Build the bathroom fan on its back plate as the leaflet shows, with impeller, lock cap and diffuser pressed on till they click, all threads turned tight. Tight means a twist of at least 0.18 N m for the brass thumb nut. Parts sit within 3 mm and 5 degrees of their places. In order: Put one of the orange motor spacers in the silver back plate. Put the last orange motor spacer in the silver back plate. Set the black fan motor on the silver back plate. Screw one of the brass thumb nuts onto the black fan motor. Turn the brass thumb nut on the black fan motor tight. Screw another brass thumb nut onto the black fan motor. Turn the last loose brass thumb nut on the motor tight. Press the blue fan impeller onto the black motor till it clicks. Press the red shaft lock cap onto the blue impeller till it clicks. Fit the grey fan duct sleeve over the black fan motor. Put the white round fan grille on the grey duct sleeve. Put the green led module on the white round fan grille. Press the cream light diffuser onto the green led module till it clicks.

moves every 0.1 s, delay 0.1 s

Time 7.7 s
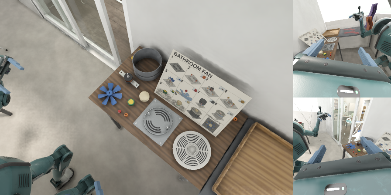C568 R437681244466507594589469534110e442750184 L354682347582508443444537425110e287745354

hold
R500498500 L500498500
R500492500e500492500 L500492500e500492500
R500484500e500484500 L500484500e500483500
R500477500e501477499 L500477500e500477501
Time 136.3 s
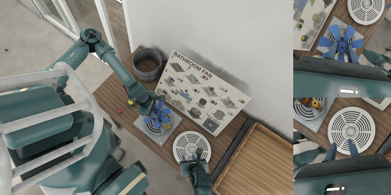C568 R539748275494588547600502509037e533667182 L505736325538591486463501407032e435671388

L503508499500501500500e502505498
hold
L499502500
hold
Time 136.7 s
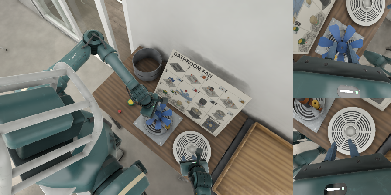C568 R539747276494588547600502509037e533667182 L506738325538591485463501407032e436672387

hold
L500502500
L500504500
L500506499499501499500
L500508499
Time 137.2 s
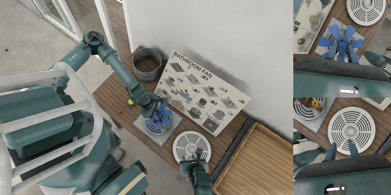C568 R539747276494588547600502509037e533667182 L506739325538591485462500407032e435673387

L500513500500500500500
L500516500
L500516500
L499515500
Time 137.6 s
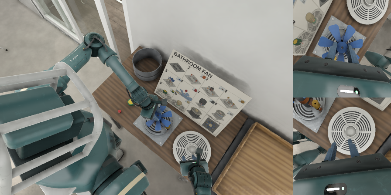C568 R539747276494588547600502509037e533667182 L506745325538591484462500408032e435677387

L500514501
L500512500
L499515500
L499518500
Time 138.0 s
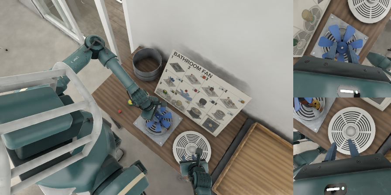C568 R538747275494588547600502509037e533667182 L506748325540590484461501408032e435679386

L499518500
hold
L499511500
L499506500
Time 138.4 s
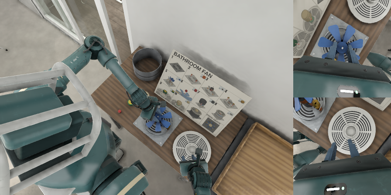C568 R538747275494588547600502509037e533667182 L506749325540590484461501408032e435679386

L499501500
L499497500
L499496500
L499495500
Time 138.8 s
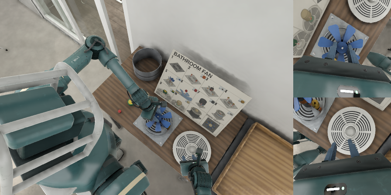C568 R539748276494588547600502509037e533667182 L506749325539591484461500408032e435679386

hold
hold
L499495500500499500514
hold
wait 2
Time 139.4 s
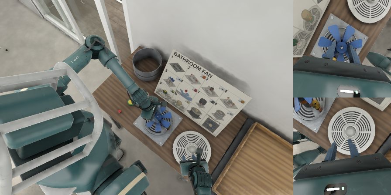C568 R539747276494588547600502509037e533667182 L506748324539591484462500408046e435679386

R499497501 L500496501e502494500
R496489503500499500500 L500488500
R488486510500498500500 L499483509500498500477
R476490520500496500500 L496482526500494499500
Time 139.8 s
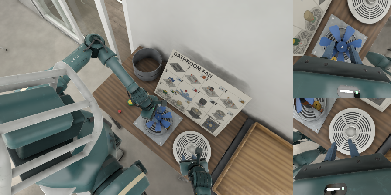C568 R537744276494588547599502510037e533667182 L506744325539591485462500407046e434675388

R466495529500495500500 L494485541500491499500
R461498533500495500500 L493491550500490499500
R461500536500494500500 L492495554500489499500e463491516
R462500538500494500500 L492497555500488498500e464491513
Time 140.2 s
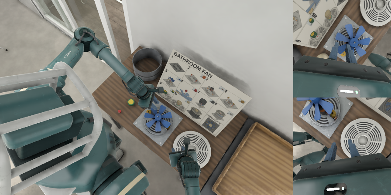C568 R522742288490588547598502518037e528694189 L502739343542590490475501403023e419671394

R462499538500494500500 L492497555500487498500e465493510
R461499537500494500500 L491496555500486498500e466493508
R459500535500493500500 L491496555500486498500
R457500532500493500500 L492496555500487499500
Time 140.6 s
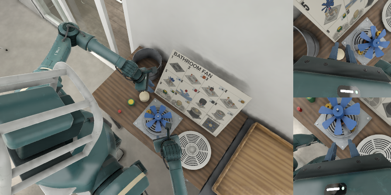C568 R504742303486588546596501527037e525715209 L497737367546589499495501400023e404668397

R456500530500494500500 L492496555500487499500
R456500530501493500500 L492496555500486498500
R457499531501493501500 L491496555500486498500
R458499532500493501500 L491496555501487498500e485495500
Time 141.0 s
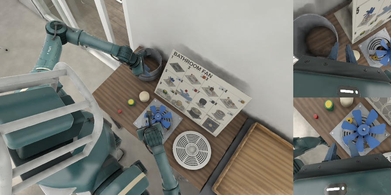C568 R485742315481588545593501537037e518725229 L492736391547588508515501401023e394667397

R458500533500494500500 L491496555501488498500e488494500
R459500534500494500500 L491496555500488498500
R459501533500494500500 L491497553500488499500
R460503533500494500500 L491497551500489499500
